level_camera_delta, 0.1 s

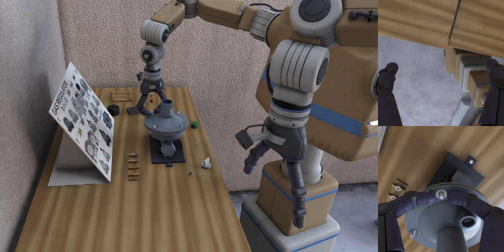R -106 592 1115, 0 100 1, 77 0 64, 17, tips 0 -17 130, 0 17 131. L 169 393 467, 0 100 0, -41 0 91, 126, tips 0 75 146, 0 -74 147. Base. Camera 714, 3 49 87, 100 -5 0

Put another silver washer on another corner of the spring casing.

R491477494499505500501t500500500i500500500 L500500500500500500500 B500500500
